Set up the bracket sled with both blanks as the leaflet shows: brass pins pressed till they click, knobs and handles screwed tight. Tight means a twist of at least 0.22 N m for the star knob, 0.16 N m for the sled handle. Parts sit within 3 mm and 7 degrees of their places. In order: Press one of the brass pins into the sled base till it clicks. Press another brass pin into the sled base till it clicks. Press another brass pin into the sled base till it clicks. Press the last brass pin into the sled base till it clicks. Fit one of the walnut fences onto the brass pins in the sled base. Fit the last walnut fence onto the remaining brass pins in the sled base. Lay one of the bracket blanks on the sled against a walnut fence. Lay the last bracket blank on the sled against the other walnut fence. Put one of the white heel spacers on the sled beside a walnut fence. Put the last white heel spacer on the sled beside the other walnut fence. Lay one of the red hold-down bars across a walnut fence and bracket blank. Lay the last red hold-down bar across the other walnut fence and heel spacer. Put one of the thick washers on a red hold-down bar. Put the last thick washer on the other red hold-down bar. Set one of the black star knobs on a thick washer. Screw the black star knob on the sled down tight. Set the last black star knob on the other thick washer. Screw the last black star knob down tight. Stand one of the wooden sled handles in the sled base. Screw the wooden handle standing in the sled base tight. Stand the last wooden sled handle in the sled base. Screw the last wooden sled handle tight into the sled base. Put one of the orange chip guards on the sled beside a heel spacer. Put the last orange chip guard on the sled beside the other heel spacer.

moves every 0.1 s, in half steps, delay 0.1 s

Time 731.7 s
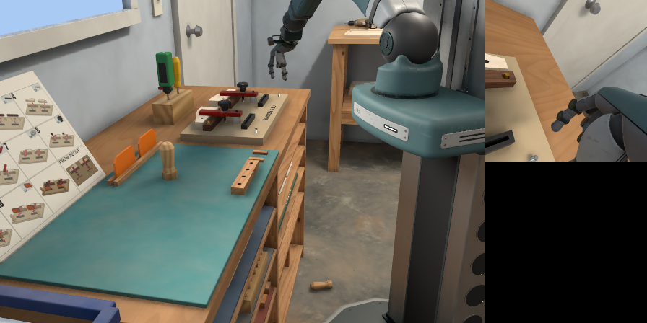C523 R531599670502600502469499595015t500525624i533565625m506545569e568503568

Rt512516498i490483495
Rt513509499i493489496
Ri496495498
Rt505499499
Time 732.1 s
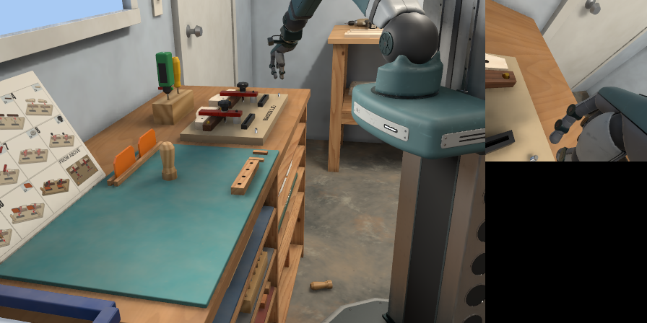C523 R531599670502600502469499595000t509542623i525548621m506545569e568503568

Rt504499499i498501500
Rt505500498i497501499
Rt506500498i496501499
Rt506501498i496501500
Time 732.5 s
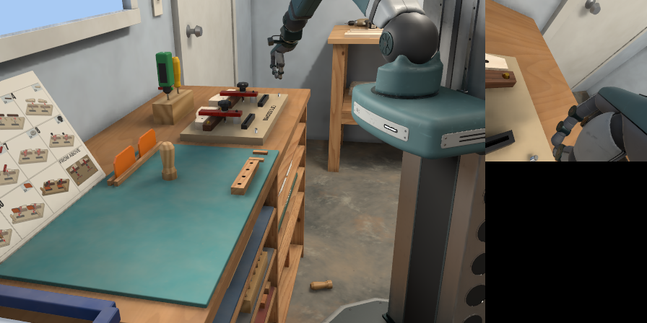C523 R531599670502600502469499595000t513541622i523548621m506545569e568503568

Rt506502498i496500500
Rt506503498
Rt501485503i496516504
Rt501482503i497519504
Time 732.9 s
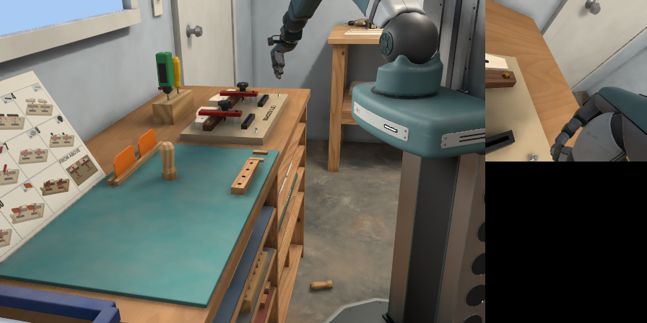C523 R531599670502600502469499595000t517539620i518551621m506545569e568503568

Rt499482503i497518503
Rt495490501i503509501
Rt487498500i511501500
Rt482504500i517495500
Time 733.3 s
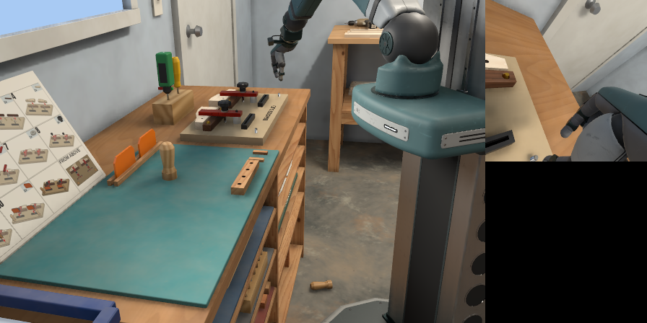C523 R531599670502600502469499595021t518521623i515570625m507545569e568503568

Rt482508500i515492500
Rt492510500i508491500
Rt503513500i498487498
Rt511516499i492484496
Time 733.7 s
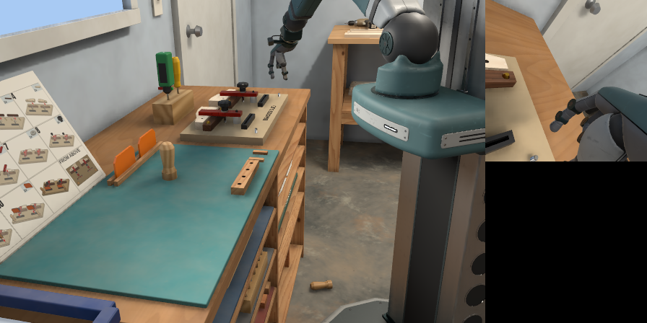C523 R531599670502600502469499595012t498527624i533564625m506545569e568503568

Rt514511499i492487496
hold
Rt506501499i497498498
Rt504499499i498500499
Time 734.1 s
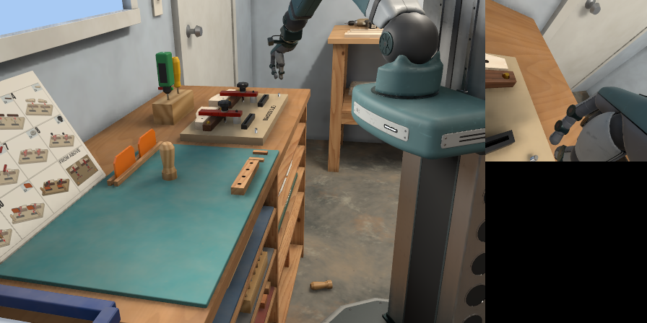C523 R531599670502600502469499595000t510541623i526549622m506545569e568503568

Rt504500498i497501499
Rt505500498i496501500
Rt506501498i496501500
Rt506502498i496500500
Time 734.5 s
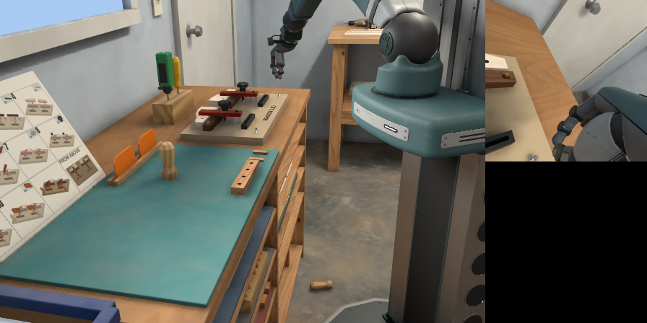C523 R531599670502600502469499595000t514541622i523549620m506545569e568503568

Rt507503498i497500500
Rt502485503i496516504
Rt501483503i497517504
Rt499482503i497518503
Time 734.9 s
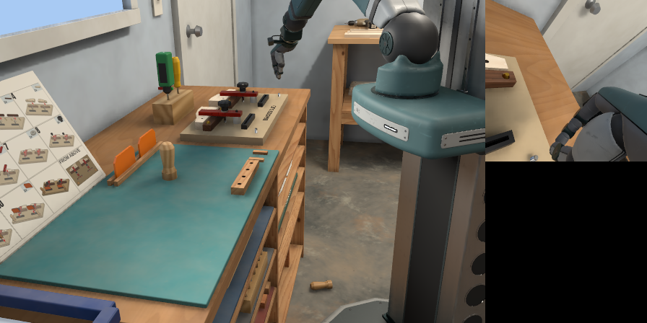C523 R531599670502600502469499595000t519538621i517553622m506545569e568503568

Rt497490501i500509501
R515502502t491496500i508503500
Rt483502500i515497500
Rt481507500i517493500
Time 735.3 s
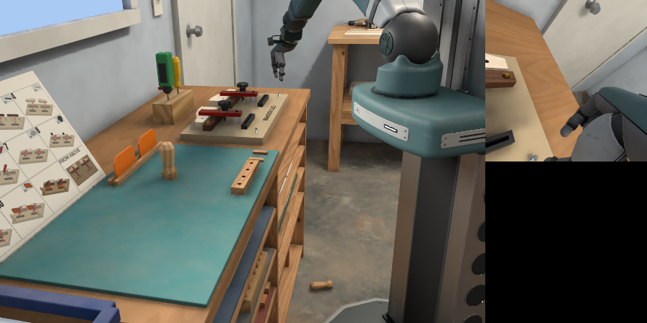C523 R531599670502600502469499595022t516521624i517570625m506545569e568503568

Rt487509500i511492500
Rt499512500i502489499
Rt509515499i494485497
Rt513516498i491483495
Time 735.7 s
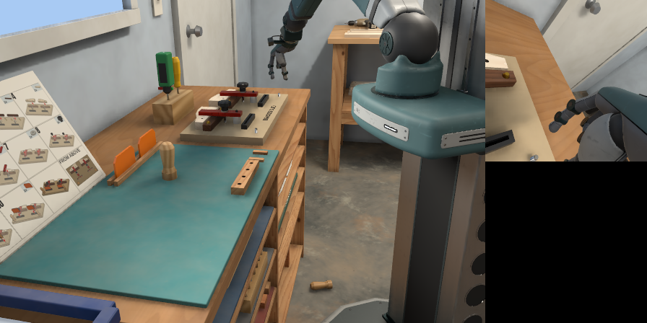C523 R531599670502600502469499595012t498527624i533563625m506545569e568503568

Rt512508499i493490496
hold
Rt505499499i498501499
Rt504499498i498502499
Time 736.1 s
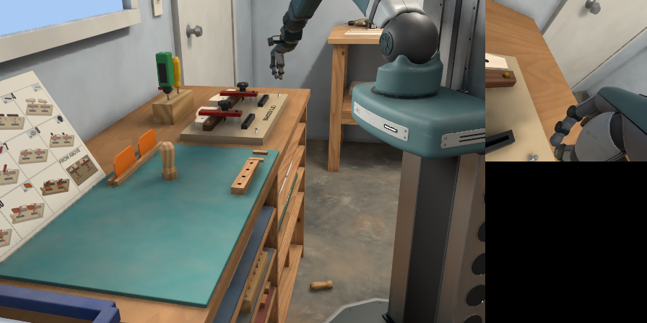C523 R531599670502600502469499595000t512542623i524547621m506545569e568503568

Rt505500498i497502500
Rt506500498i496501500
Rt507501498i496501500
Ri496500500
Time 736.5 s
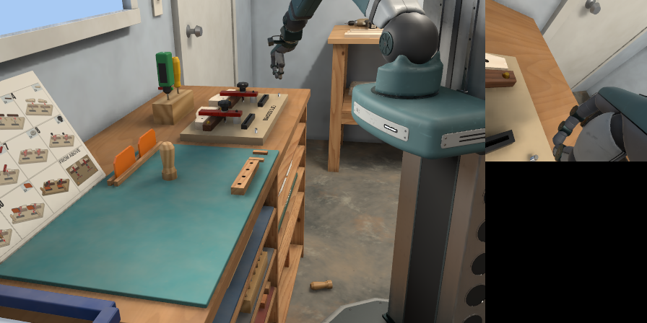C523 R531599670502600502469499595000t514541621i521550620m506545569e568503568

Rt506503498
Rt500484503i496516504
Rt499481503i497519504
Rt498482503
